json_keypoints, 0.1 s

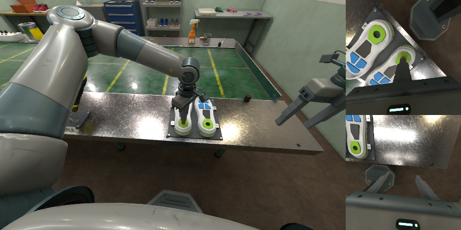R 441 -393 206, 0 0 -100, 0 -100 0, 88. L 500 6 86, 0 0 -100, -84 55 0, 0. Base. Head 8 49. Camera 132 9 545, 64 9 -76, 14 -99 0
{"right": {"points": [440.6, -393.1, 326.0, 440.6, -339.2, 206.0, 440.6, -447.2, 206.0]}, "left": {"points": [501.0, 5.9, 205.5, 492.1, 11.3, 85.6, 508.9, 0.4, 85.5]}, "base": [0.0, 0.0, 0.000], "head": [0.140, 0.863]}

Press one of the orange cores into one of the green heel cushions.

{"right": {"points": [440.6, -392.7, 326.1, 440.6, -338.9, 206.0, 440.5, -446.9, 206.2]}, "left": {"points": [500.7, 6.0, 192.7, 491.9, 11.3, 72.8, 508.8, 0.3, 72.7]}, "head": [0.138, 0.862]}
